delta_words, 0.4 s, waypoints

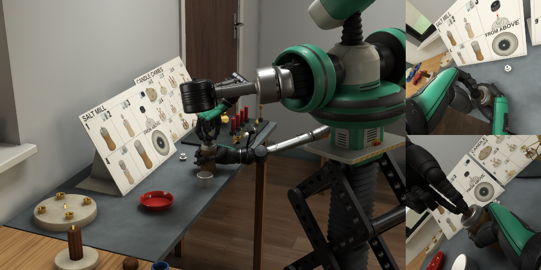R -16 833 1895, -81 10 -58, -59 -5 81, 0, tips 15 36 120, 22 58 123, 4 42 118, -12 52 119, -27 91 108. L 17 761 1916, 1 100 0, 98 -1 21, 23, tips 14 -25 124, 23 -64 126, 6 -63 126, -10 -42 56, -22 -42 51. Base. Camera 899, 0 37 93, 100 0 0

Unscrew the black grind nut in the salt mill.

R right 0 tipaway 0t503528488i498485495m501497498r500499500l500500500 L right 1 up 1 cw 48 open 10t500503500i500493500m501492499r500503506l501503506 B500500500
